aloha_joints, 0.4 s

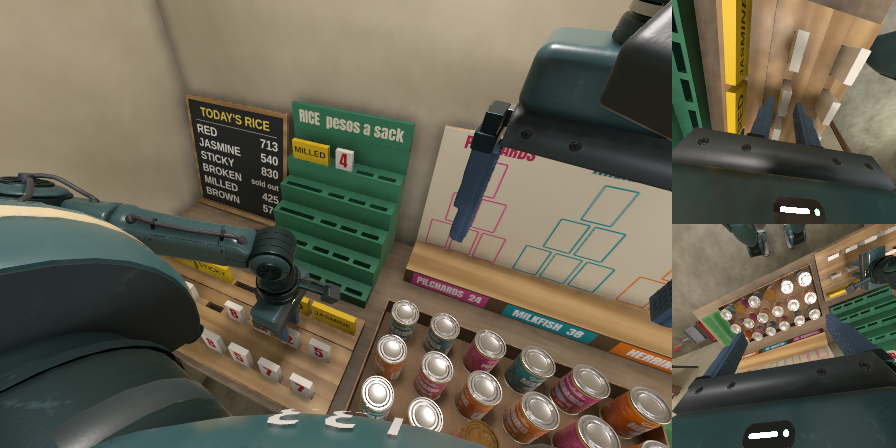R joints 123 16 -81 107 -54 97 -84, 288 3 471, 0 0 -100, 0 100 0, 110. L joints 32 72 -65 129 57 -77 157, 290 287 86, 0 1 -100, -99 -17 0, 28. Torso joints 490. Base. Head 34 43. Camera 98 47 623, 60 41 -68, 56 -83 0
[0.560, 1.259, -1.138, 2.247, 0.998, -1.337, 2.734, 0.25, 2.144, 0.274, -1.410, 1.868, -0.946, 1.685, -1.465, 1.00, 0.490, 0.000, 0.000, 0.000, 0.599, 0.749]

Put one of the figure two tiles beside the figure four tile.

[0.537, 1.239, -1.152, 2.218, 0.964, -1.313, 2.733, 0.25, 2.144, 0.275, -1.410, 1.868, -0.946, 1.685, -1.465, 1.00, 0.490, 0.000, 0.000, 0.000, 0.598, 0.748]
